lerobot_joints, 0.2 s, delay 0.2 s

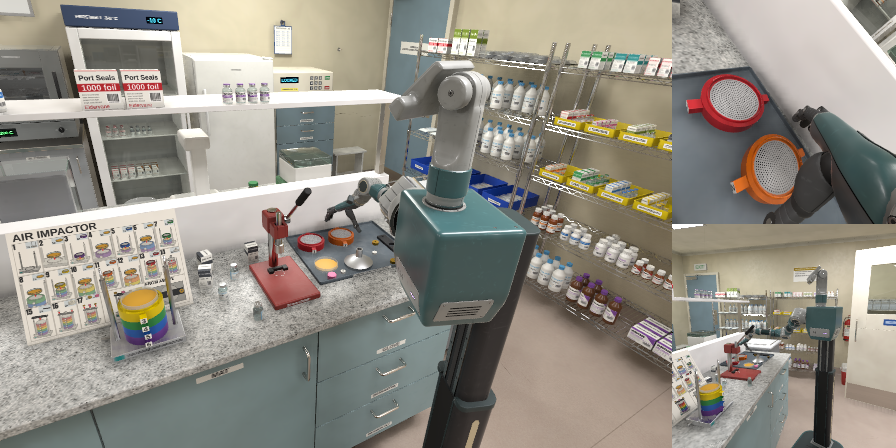R joints -48 39 75 74 69 -60 -21, 82 -755 73, -1 2 -100, 70 -72 -2, 96, tips 15 -33 110, 21 126 110, 4 126 111, -12 126 108, -30 122 87. Torso joints 836. Base. Camera 370 620 789, -17 -88 -45, -99 16 5
{"j1.pos": -48.1, "j2.pos": 39.1, "j3.pos": 75.1, "j4.pos": 73.7, "j5.pos": 68.6, "j6.pos": -59.6, "j7.pos": -21.2, "grip.pos": 100, "thumb_x.pos": 15.1, "thumb_y.pos": -32.8, "thumb_z.pos": 109.9, "index_x.pos": 21.1, "index_y.pos": 126.1, "index_z.pos": 110.4, "middle_x.pos": 3.6, "middle_y.pos": 126.2, "middle_z.pos": 111.3, "ring_x.pos": -12.4, "ring_y.pos": 126.4, "ring_z.pos": 108.1, "little_x.pos": -30.0, "little_y.pos": 121.9, "little_z.pos": 87.4, "t1.pos": 836.4, "forward.pos": 0.0, "left.pos": 0.0, "turn_left.pos": 0.0}

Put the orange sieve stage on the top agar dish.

{"j1.pos": -46.2, "j2.pos": 40.1, "j3.pos": 73.7, "j4.pos": 68.8, "j5.pos": 70.4, "j6.pos": -58.3, "j7.pos": -26.5, "grip.pos": 100, "thumb_x.pos": 15.3, "thumb_y.pos": -32.1, "thumb_z.pos": 110.6, "index_x.pos": 21.1, "index_y.pos": 125.6, "index_z.pos": 110.7, "middle_x.pos": 3.7, "middle_y.pos": 125.8, "middle_z.pos": 111.5, "ring_x.pos": -12.4, "ring_y.pos": 126.4, "ring_z.pos": 108.1, "little_x.pos": -30.0, "little_y.pos": 122.0, "little_z.pos": 87.4, "t1.pos": 836.5, "forward.pos": 0.0, "left.pos": 0.0, "turn_left.pos": 0.0}
